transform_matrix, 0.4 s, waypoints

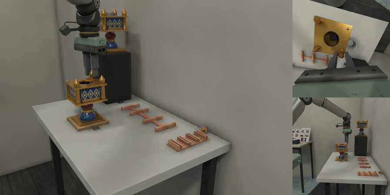R 564 213 158, 0 0 -100, -30 95 0, 24. Base. Camera 230 -583 357, 55 77 -32, 82 -57 1
matrix: -0.954 -0.300 0.001 0.564 -0.300 0.954 0.004 0.213 -0.003 0.004 -1.000 0.158; gripper: 0.024
base: 0.000 0.000 0.000

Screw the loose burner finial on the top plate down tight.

matrix: -0.954 -0.301 0.001 0.564 -0.301 0.954 0.003 0.213 -0.002 0.002 -1.000 0.158; gripper: 0.002
